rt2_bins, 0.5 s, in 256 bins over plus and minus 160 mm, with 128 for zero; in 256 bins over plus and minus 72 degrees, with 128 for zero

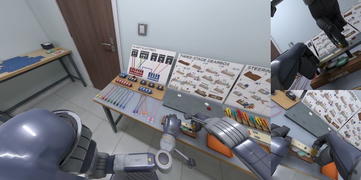R 436 -167 81, 0 0 -100, 100 -6 0, 22, tips 8 28 123, 25 65 125, 5 66 125, -11 42 56, -22 42 51. L 435 -66 72, 77 -2 -63, -63 1 -77, 0, tips 21 -44 80, 18 -46 124, 6 -43 74, -10 -40 66, -22 -38 60. Base. Camera 105 34 574, 64 31 -70, 43 -90 0

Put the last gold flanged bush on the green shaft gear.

0 128 128 128 128 128 128 173 132 127 128 128 129 128 128 130 128 128 126 133 129 127 133 128 128 128 128 128 128 255 128 128 128 128 128 128 128 128 128 128 128 128 128 128 128 128 128 128
